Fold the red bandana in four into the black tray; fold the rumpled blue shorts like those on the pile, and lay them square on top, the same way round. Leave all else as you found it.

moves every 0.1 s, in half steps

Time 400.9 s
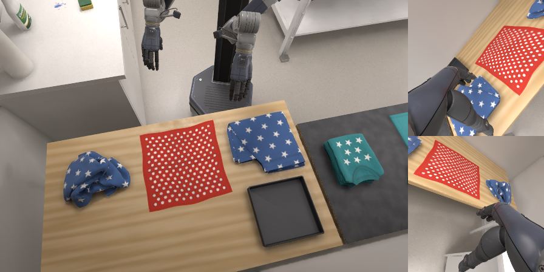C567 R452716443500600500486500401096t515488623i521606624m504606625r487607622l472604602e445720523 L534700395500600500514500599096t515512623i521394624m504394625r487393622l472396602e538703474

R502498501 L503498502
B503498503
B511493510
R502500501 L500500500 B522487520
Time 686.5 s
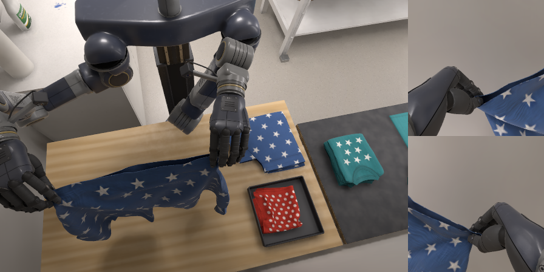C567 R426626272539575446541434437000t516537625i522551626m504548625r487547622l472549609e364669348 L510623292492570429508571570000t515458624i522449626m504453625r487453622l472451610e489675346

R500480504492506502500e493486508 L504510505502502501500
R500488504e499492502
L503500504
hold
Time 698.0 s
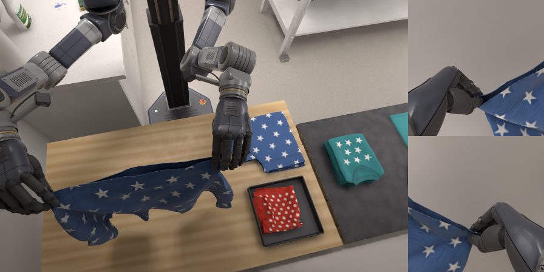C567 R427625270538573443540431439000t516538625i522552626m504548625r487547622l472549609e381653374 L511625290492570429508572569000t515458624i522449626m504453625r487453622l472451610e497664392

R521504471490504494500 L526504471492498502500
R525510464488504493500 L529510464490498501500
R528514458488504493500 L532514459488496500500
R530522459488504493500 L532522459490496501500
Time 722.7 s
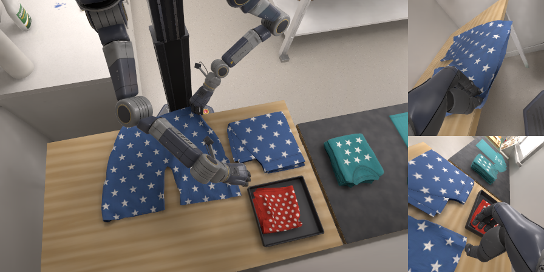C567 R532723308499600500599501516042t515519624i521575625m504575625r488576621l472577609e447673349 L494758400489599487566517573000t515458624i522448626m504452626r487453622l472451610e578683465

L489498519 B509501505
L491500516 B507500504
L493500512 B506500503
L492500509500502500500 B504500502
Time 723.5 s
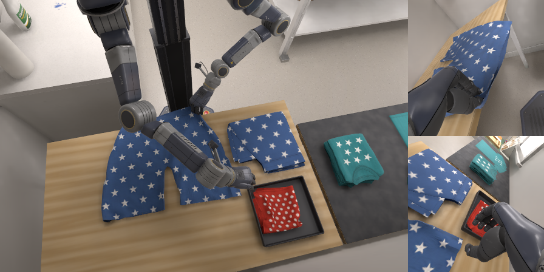C567 R535723306500600500599501517042t515519624i521575625m504575625r488576621l472577609e450673345 L494758400488598487566517573000t515458624i522448626m504452626r487453622l472451610e579683465

hold
hold
hold
R499504502 L499498502
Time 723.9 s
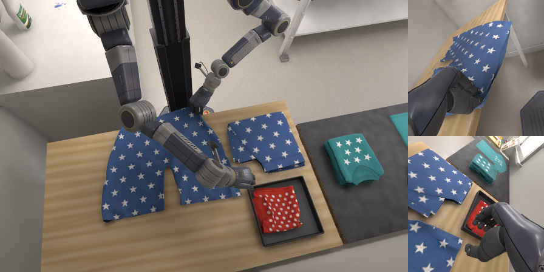C567 R535723306500600500599500517042t515519624i521575625m504575625r488576621l472577609e450673345 L494758400488598487566517573000t515458624i522448626m504452626r487453622l472451610e579683464

R498512503e503512499 Le506508497
R498518503e501522498 Le512516495
R497524501e501528498 Le514520492
R497528501e503530499 Le514522492
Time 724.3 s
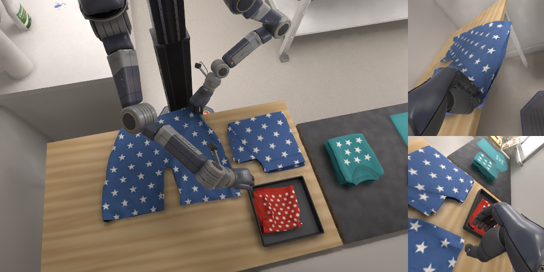C567 R535728306500600500599501517042t515519624i521575625m504575625r488576621l472577609e450677345 L494758400488598487566517573000t515458624i522448626m504452626r487453622l472451610e580686464

R497534501e503534499 Le517524491
R499536502e501538498 Le517528491
R499536502e501538498 Le515528490
R499536502e503538499 Le515528490
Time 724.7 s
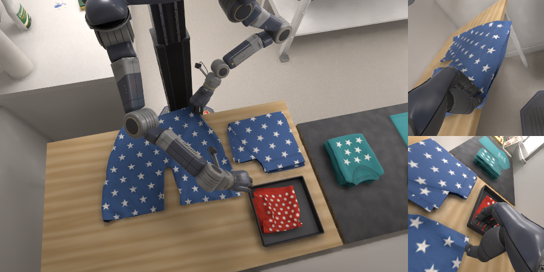C567 R535737306500600500599500517042t515519624i521575625m504575625r488576621l472577609e450686345 L494758400488598487566517573000t515458624i522448626m504452626r487453622l472451610e584692463

R497536501e502536501 Le512528491
R498534503e502534501 Le511526492
R498528503e500528500 Le508522493
R499522502e503522499 Le507518492
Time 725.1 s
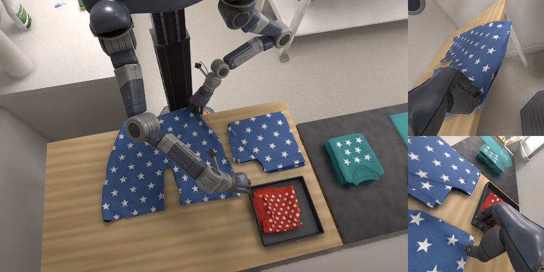C567 R535744306500600500599501517042t515519624i521575625m504575625r488576621l472577609e450693345 L494758400488598487566517573000t515457624i522448626m504452626r487453622l472451610e586697461

R497514501e503514499
R497508501e503508499 L499502502
L498502503
hold
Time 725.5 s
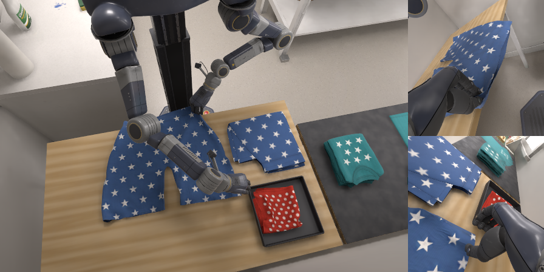C567 R535746306499600500599501517042t515519624i521575625m504575625r488576621l472577609e450696345 L494758400488598487566517573000t515457624i522448626m504452626r487453622l472451610e586699461

hold
R498498503
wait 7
R499500502
R501504503
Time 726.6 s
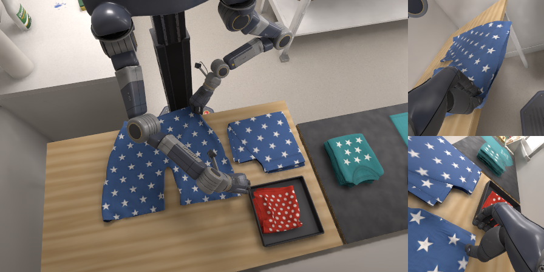C567 R535746306499600500599501517042t515519624i521575625m504575625r488576621l472577609e450696345 L494758400488598487566517573000t515458624i522448626m504452626r487453622l472451610e586699461

R500508504500498500500
R501516507499498502500
R503522511498498503500
R505530512500496504500
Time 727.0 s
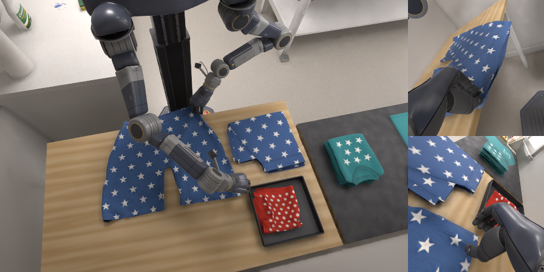C567 R536749307498600499598502518042t515519624i521575625m504575625r488576621l472577609e451696346 L494758400488598487566517573000t515458624i522448626m504452626r487453622l472451610e586699461

R507534513500494504500
R505530512
R503524511499496502500
R502518508
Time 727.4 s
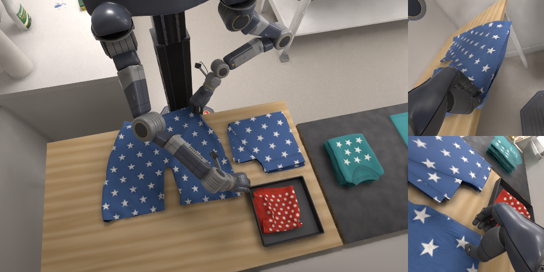C567 R537756309495600499597505522042t515519624i521575625m504575625r488576621l472577609e454696348 L494758400488598487566517573000t515458624i522448626m504452626r487453622l472451610e586699461

R502510505499498502500
R500504504
hold
hold
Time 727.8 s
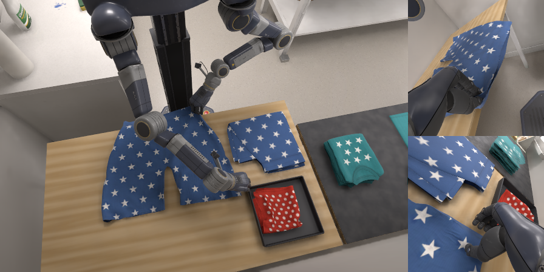C567 R538758310495600499597506523042t515519624i521575625m504575625r488576621l472577609e456696348 L494758400488598487566517573000t515457624i522448626m504452626r487453622l472451610e586699461

R497502501
R497510501
R497514501
R497516501
